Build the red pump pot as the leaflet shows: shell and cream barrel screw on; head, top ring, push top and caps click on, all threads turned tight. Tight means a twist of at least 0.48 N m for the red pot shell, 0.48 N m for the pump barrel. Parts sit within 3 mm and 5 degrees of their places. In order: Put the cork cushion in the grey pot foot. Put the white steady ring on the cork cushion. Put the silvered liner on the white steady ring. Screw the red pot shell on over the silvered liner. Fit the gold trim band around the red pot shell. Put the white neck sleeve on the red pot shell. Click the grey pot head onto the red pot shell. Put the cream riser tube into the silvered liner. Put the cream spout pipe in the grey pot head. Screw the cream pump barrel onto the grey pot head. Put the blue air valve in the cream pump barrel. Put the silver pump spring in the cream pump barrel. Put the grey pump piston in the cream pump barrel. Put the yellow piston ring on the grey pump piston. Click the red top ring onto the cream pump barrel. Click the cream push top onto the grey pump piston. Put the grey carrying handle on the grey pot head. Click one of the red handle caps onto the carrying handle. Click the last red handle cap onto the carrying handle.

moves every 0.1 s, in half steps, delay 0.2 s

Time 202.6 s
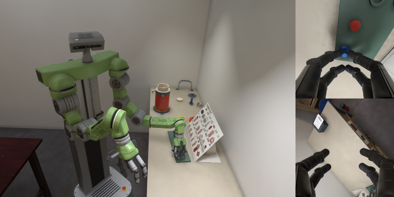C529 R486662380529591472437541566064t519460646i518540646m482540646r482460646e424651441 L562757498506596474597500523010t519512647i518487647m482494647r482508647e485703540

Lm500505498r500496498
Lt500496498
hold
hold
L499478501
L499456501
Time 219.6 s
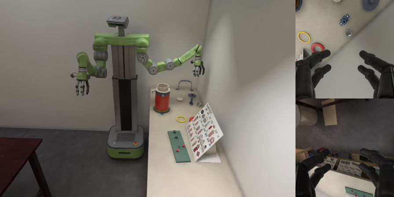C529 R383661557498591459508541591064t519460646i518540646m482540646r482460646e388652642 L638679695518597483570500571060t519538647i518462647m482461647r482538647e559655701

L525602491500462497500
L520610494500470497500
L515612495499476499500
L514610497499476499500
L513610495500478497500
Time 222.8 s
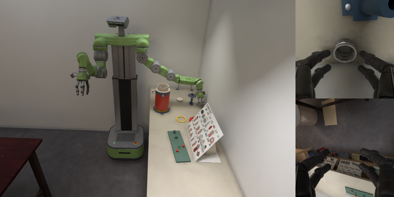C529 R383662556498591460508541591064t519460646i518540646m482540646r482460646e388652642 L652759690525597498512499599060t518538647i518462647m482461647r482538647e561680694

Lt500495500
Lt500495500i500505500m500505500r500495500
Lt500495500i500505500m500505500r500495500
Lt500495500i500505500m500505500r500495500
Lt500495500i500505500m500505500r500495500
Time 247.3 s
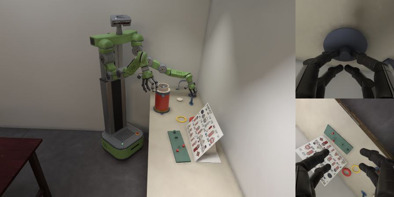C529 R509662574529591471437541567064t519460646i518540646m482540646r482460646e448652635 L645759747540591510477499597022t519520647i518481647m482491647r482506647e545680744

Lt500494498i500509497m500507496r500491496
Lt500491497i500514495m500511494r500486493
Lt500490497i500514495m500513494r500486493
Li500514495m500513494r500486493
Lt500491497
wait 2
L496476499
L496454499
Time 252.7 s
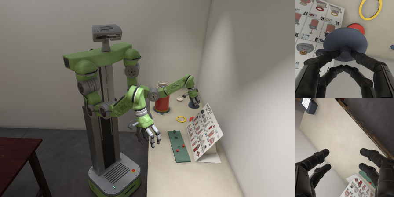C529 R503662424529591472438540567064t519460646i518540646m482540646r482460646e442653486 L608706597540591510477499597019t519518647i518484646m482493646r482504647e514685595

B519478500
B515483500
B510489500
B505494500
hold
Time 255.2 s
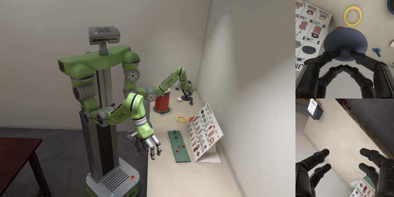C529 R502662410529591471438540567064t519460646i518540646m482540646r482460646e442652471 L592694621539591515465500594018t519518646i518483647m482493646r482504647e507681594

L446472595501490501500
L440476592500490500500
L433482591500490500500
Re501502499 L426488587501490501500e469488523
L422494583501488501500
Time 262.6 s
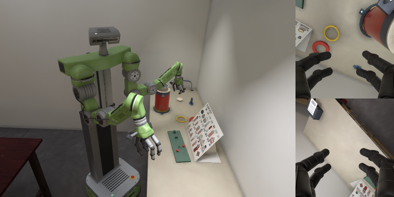C529 R502662410529591471437540567064t519460646i518540646m482540646r482460646e442653471 L578705640513599506455500589057t519541643i518469632m482470632r482530632e508677602

L523596458496504504500t500490493i500506500m500505500r500495500
L523596458496502504500t500492497i500505500m500503500r500496500
L524596457497502506500t500492499m500503500
L524596457497504506500e512522484
L524598457496504504500t500495500
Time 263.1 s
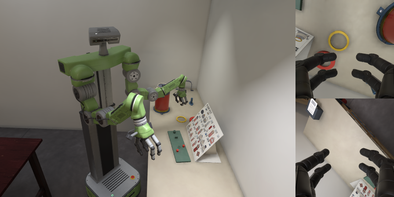C529 R502662410529591471438541567064t519460646i518540646m482540646r482460646e442653471 L585732629507600503457500590032t519527631i518478631m482479631r482521631e512688599

L523594458496504504500t500501499i500502499m500501499r500498499
L520586461497502503500t500499498i500505498m500505498r500495498
L515566470499502501500t500500499i500501500m500501500r500499500
L511546480499502501500t500498501i500499501m500499501r500502501
L504522490t500498501i500497501r500503501
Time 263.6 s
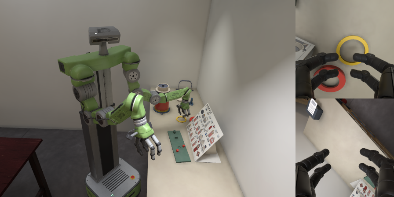C529 R502662410529591471438541567064t519460646i518540646m482540646r482460646e442653471 L591756618500600500460500591024t519522630i518482630m482482629r482518630e517692596

hold
hold
hold
L494514500
L492530500
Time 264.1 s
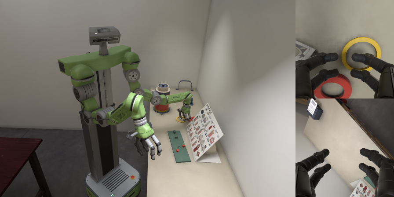C529 R502662410529591471438541567064t519460646i518540646m482540646r482460646e442653471 L592761616500600500460500592024t519520631i518480631m482480631r482520631e518692596

L493538502
L497532500501500499500
L497518500
L497504500
hold
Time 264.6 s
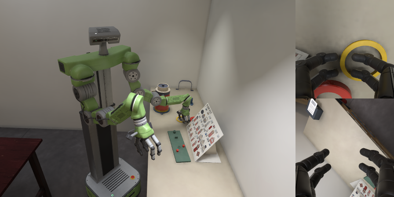C529 R502662410529591471438541567064t519460646i518540646m482540646r482460646e442653471 L591769616500600500460500592024t519520631i518480631m482480631r482520631e518694596

L497498500
Lt500497500i500503500m500503500r500497500
Lt500494500i500505500m500505500r500495500
Li500505500m500505500
Li500505500m500505500r500495500
Lt500498500i500505500m500505500r500495500
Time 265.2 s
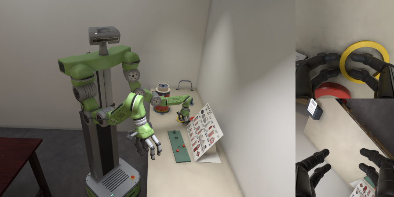C529 R502662410529591471438541567064t519460646i518540646m482540646r482460646e442653471 L591769616500600500460500592017t519516631i518483631m482483631r482517631e518694596

Lt500498500i500505500m500505500r500495500
Lt500497500i500505500m500505500r500495500
Lt500500499i500502498m500502498r500498498
L497502500t500498497i500505496m500505496r500495496
hold
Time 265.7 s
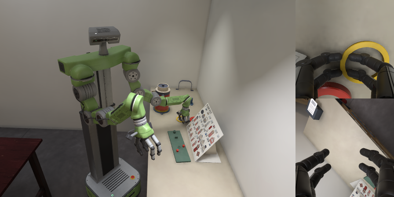C529 R502662410529591471438541567064t519460646i518540646m482540646r482460646e442653471 L591769616500600500460500592010t519513631i518487632m482488632r482513632e518694596

L497502500i500504498
L497502500t500498499m500505498r500495498
hold
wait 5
L497480500
L497456500
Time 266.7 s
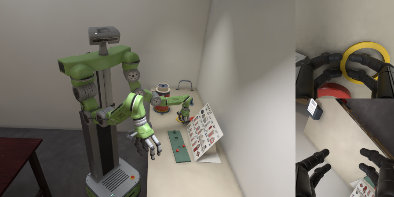C529 R502662410529591471438541567064t519460646i518540646m482540646r482460646e442653471 L591769616501600500460500592010t519514630i518488630m482488630r482513630e518694596

L497436503
L494428506500498500500
L491414516500492500500
L488400524499486501500
L487392531500484503500
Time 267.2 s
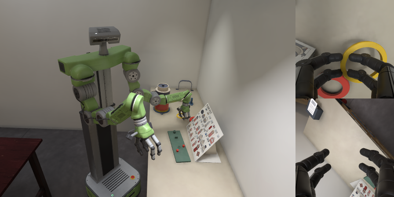C529 R502662410529591471438541567064t519460646i518540646m482540646r482460646e442653471 L591753618501600500458500591010t519514630i518488630m482488630r482513630e516692596

L485390533500482503500
L485388533500482503500
L484388532499482501500
L485386533499482501500
L484388534500482503500
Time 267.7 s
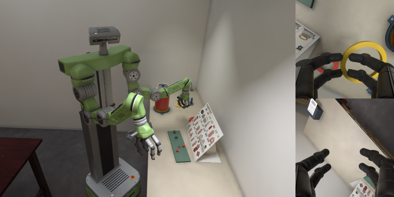C529 R502662410529591471437541567064t519460646i518540646m482540646r482460646e442653471 L588726626501600500445500583010t519514630i518488630m482488630r482513630e517681600

L481390540501478501500
L474396547500474500500
L463406559499466501500
L454422569499460501500
L441450582500452503500
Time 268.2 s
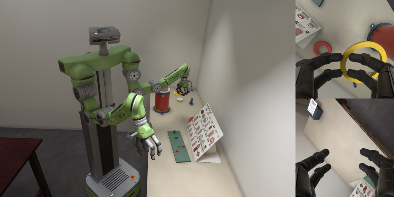C529 R502662410529591471438541567064t519460646i518540646m482540646r482460646e442653471 L582699637501600500428500569010t519514630i518488630m482488630r482513630e517664605

L434476589500444503500
L429492592499442501500
L426498587500442500500
L424498583501444501500
L426498576501448501500i500502500r500494497e471490528
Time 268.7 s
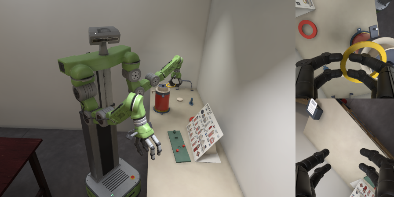C529 R502661410529591471437541567064t519460646i518540646m482540646r482460646e442653471 L566693660500600499404500527010t519514630i518488630m482488630r482513630e510658615

L439496558501458501500e477490522
L457498539500470500500e485498516
L476500519e495504509
L492498506501496501500e500502503
Le501500499
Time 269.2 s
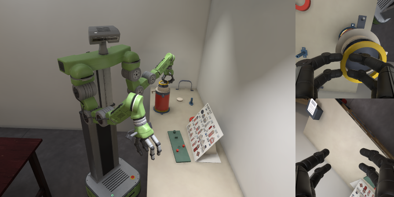C529 R502662410529591471438541567064t519460646i518540646m482540646r482460646e442653471 L553692673500600499400500495010t519514630i518488630m482488630r482513630e505657620

hold
hold
L496510499
L494520497e496516496
L494526497e494516494
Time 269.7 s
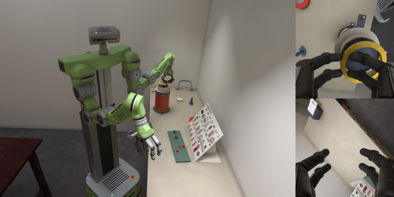C529 R502662410529591471438541567064t519460646i518540646m482540646r482460646e442652471 L553693673499600500400499495010t519514630i518488630m482488630r482513630e505657620

L496524499e494514494
L497522500e497512497
L499514501e497506497
L497506500
hold
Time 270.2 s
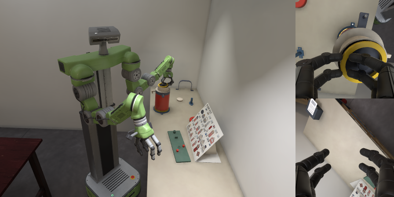C529 R502662410529591471437540567064t519460646i518540646m482540646r482460646e442653471 L553699673499600500400499495010t519514630i518488630m482488630r482513630e504660619

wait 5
L497500497
hold
hold
hold
Lt500498499i500502499m500503498r500496497
Lt500499500i500501500m500501500r500499499
Lt500501500i500499500m500499500r500501500
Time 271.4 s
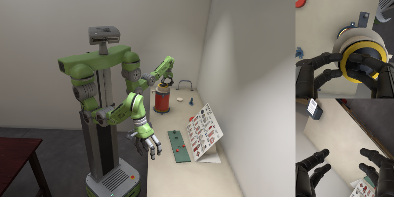C529 R502662410529591471438541567064t519460646i518540646m482540646r482460646e442653471 L553700673499600500400499495010t519514630i518488630m482488630r482512630e504660619

Lt500502500i500498500m500499500r500502500
Lt500502500i500498500m500498500r500503500
Lt500503500i500497500m500497500r500504501
Lr500504501
Lr500504501
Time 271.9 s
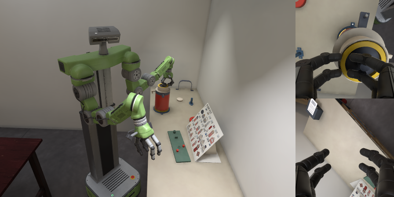C529 R502662410529591471438541567064t519460646i518540646m482540646r482460646e442653471 L553700673499600500400499495014t519517630i518486631m482486630r482513630e504660619

Lr500504501
L496498499r500504501
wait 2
L496476499t500499500r500503502
L496454499
L497444500i500499500m500499500r500502501
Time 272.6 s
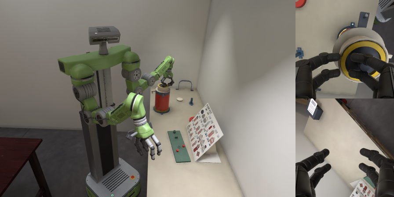C529 R502662410529591471438541567064t519460646i518540646m482540646r482460646e442653471 L553698673499600500400499495018t519518630i518484631m482484631r482517630e504659619

L497452500r500499499
L497470500
Li500499500
hold
hold
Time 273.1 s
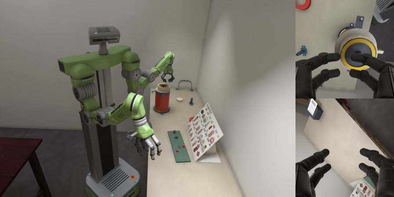C529 R502662410529591471438541567064t519460646i518540646m482540646r482460646e442653471 L553689673499600500400499495018t519517630i518483631m482483631r482517631e504652619

Lm500499500
Lt500511507i500489507m500489507r500510507
Lt500538513i500462514m500462514r500538514
Lt500567504i500432506m500432506r500568506
Lt500569491i500428492m500428492r500573492
Lt500547485m500450486r500550486
Lt500522488i500474486m500474486r500526486
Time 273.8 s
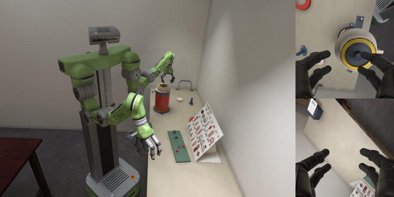C529 R502662410529591471438541567064t519460646i518540646m482540646r482460646e442653471 L553689673499600500400499495114t519566642i518436645m482436645r482564645e504652619

hold
hold
L515486493504508498500t500497503i500503502m500503502r500496502
L536472485507518498500t500491508i500511506m500510506r500490506
L562462473510528498500t500488510i500513508m500513508r500487508
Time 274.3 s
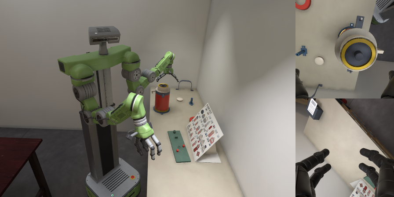C529 R502662410529591471438541567064t519460646i518540646m482540646r482460646e442653471 L553689673499600500400499495126t519600627i518398629m482398629r482601630e505652619

L580462463513536498500t500488509i500513508m500513508r500487508
L591470457514542497500t500487509i500512509m500511508r500489508
L594482451515546495500t500489508i500511508m500512508r500488508
L589506447514544494500t500490506i500511507m500512507r500489507
L582530446514542494500t500491505i500507504m500511506r500494504
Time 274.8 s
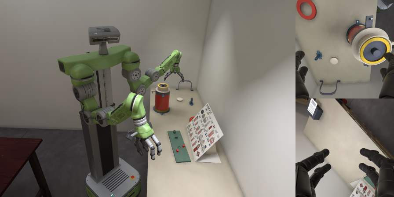C529 R502662410529591471438541567064t519460646i518540646m482540646r482460646e442653471 L573681664502599510403499525126t519584641i518415640m482414640r482584640e516649615

L572554447513538493500t500498501i500507504m500505503r500495503
L564570447511534491500i500505502m500503502r500496502
L554584449508530491500t500501500m500502501
L548588452508526491500t500497501e498562468
L544592454507524493500t500497501i500505502m500505502r500494502
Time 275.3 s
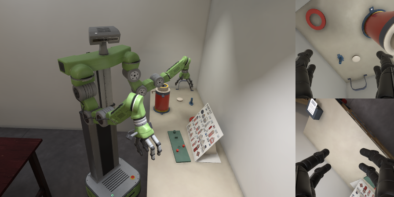C529 R502662410529591471438541567064t519460646i518540646m482540646r482460646e442653471 L593693650512598519418499557126t519576646i518426647m482425646r482574646e522663607

L541592454505524491500t500494502i500510503m500511503r500490503
L541592454505524491500t500499500i500499500m500500499r500500499
L541592454505524491500m500497499
L543592455505526491500i500494498r500506498
L541592456505526491500
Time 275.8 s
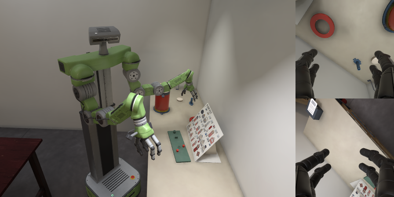C529 R502662410529591471438541567064t519460646i518540646m482540646r482460646e442653471 L606716638521596521432499574124t519571647i518431648m482432648r482568648e522676600

L540592455504524490500
L540592455504524490500
L540590458504524490500
L539584459503522491500
L527566468503516491500
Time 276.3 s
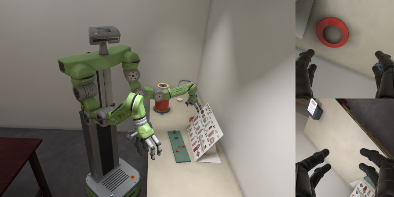C529 R502662410529591471438541567064t519460646i518540646m482540646r482460646e442653471 L618740626531593519450499587126t519573647i518427647m482427647r482573647e524685595

L518544478501512493500
L505522491
hold
L494500500
hold
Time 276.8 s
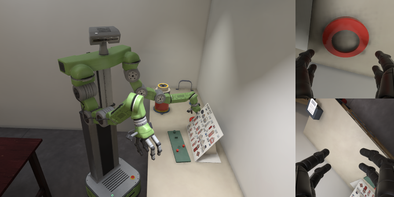C529 R502662410529591471437541567064t519460646i518540646m482540646r482460646e442653471 L625753620537591516460500592126t519573647i518427647m482427647r482573647e526687594

L497500500
L497510500
L494522500
L494530500
L496532502
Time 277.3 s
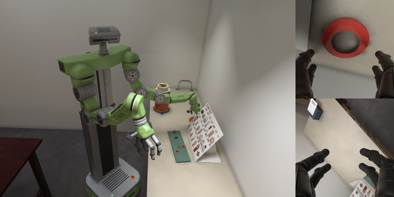C529 R502662410529591471438541567064t519460646i518540646m482540646r482460646e442653471 L624755620537591516460500592126t519573647i518427647m482427647r482573647e526688594

L496530502
L497522500
L497510500
hold
L497498500
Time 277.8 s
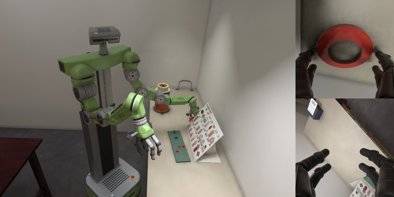C529 R502662410529591471438541567064t519460646i518540646m482540646r482460646e442653471 L624763620537591516460500592126t519573647i518427647m482427647r482573647e526688594

Lt500496500i500502500m500502500r500498500
Lt500494500i500505500m500504500r500495500
Lm500504500
Lt500496500i500504500m500504500r500496500
Li500504500m500504500r500496500
Lt500498500i500504500m500504500r500496500
Lt500498500i500504500m500504500r500496500
Lt500497500i500504500m500503500r500496500
Lt500502500i500499500m500503499r500496499
Li500499500m500503499
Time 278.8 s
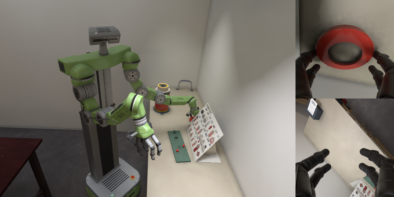C529 R502662410529591471438541567064t519460646i518540646m482540646r482460646e442653471 L624763620537591516460500592115t519566646i518434646m482438647r482560647e526689594

Lm500504499r500496499
Li500501500m500505500r500495500
Lm500506500r500494500
Lm500506500r500494500
Lm500506500r500494500
Lm500506500r500494500
Lm500506500r500494500
Lm500506500r500494500
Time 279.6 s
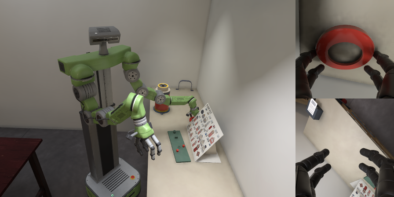C529 R502662410529591471438541567064t519460646i518540646m482540646r482460646e442653471 L624763620537591516460500592117t519567647i518434646m482447646r482551646e526689594

Lm500506500r500494500
Lm500506500r500494500
Lm500506500r500499500
Lt500492500i500504501m500503500r500497500
Lt500488501i500510502m500508500r500491500
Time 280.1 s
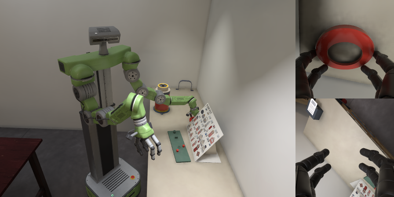C529 R502662410529591471438541567064t519460646i518540646m482540646r482460646e442653471 L624763620538591516460500592116t519567647i518434646m482455646r482545646e526689594

Lt500488501i500511502m500509500r500489500
Lt500489501i500513502m500512499r500489499
Li500515502m500514499r500488499
Lt500488502i500517503m500515499r500487499
Lt500487502i500520503m500504500r500494500
Li500519503m500499501r500500501
